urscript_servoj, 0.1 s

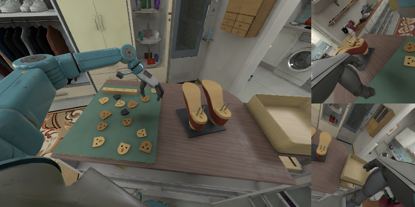R joints 144 75 -95 108 94 -94 34, 420 -379 403, 0 0 -100, 100 0 0, 96, tips 15 -12 123, 21 106 124, 4 106 125. L joints 92 55 -90 84 120 -65 -58, 516 254 131, 0 -1 -100, -18 98 -1, 66, tips 15 -6 124, 24 -87 126, 7 -87 125. Torso joints 333. Base. Head 27 45. Camera 132 37 512, 64 32 -70, 45 -89 0
servoj([2.5064, 1.3023, -1.6511, 1.8868, 1.6482, -1.6482, 0.5875]) # right
rq_move(0) # right
set_thumb([0.015, -0.012, 0.123]) # right
set_index([0.021, 0.106, 0.124]) # right
set_middle([0.004, 0.106, 0.125]) # right
servoj([1.6120, 0.9597, -1.5648, 1.4623, 2.0898, -1.1308, -1.0201]) # left
rq_move(81) # left
set_thumb([0.015, -0.006, 0.124]) # left
set_index([0.024, -0.087, 0.126]) # left
set_middle([0.007, -0.087, 0.125]) # left
set_torso([0.333])
set_base([0.000, 0.000, 0.0000])
set_head([0.4635, 0.7781])

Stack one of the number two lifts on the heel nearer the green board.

servoj([2.5075, 1.3010, -1.6505, 1.8850, 1.6486, -1.6499, 0.5870]) # right
servoj([1.5381, 0.9563, -1.5481, 1.2673, 2.1502, -1.2582, -1.3316]) # left
rq_move(80) # left
set_thumb([0.015, -0.007, 0.124]) # left
set_middle([0.007, -0.086, 0.125]) # left
set_base([0.000, 0.000, -0.0001])
set_head([0.4610, 0.7775])
